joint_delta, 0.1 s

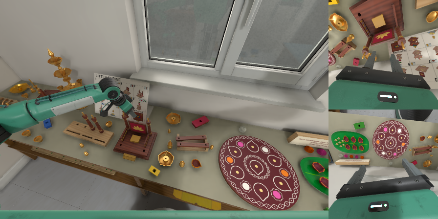R joints 23 117 -17 105 116 -91 6, 393 -587 518, 0 0 -100, 0 100 0, 110. L joints 72 46 -83 103 72 -70 12, 615 178 231, 22 -22 -95, 72 70 0, 43. Torso joints 743. Base. Head 0 47. Camera 134 -1 774, 68 0 -73, 0 -100 0

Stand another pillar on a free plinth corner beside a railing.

R500500500499499500500500 L491550515500495501537500 B500500500 E500500
